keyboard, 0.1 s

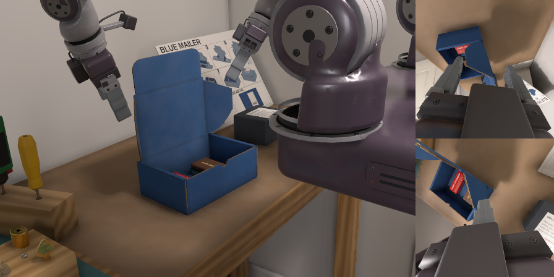R 50 230 1067, -53 82 -21, -1 25 97, 0. L -193 221 828, 16 91 39, -49 -27 83, 78. Base. Camera 1300, -2 35 94, 100 5 0

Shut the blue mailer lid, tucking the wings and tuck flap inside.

R> d1 f5 L> a4 f3 s1 i1 q4 l3
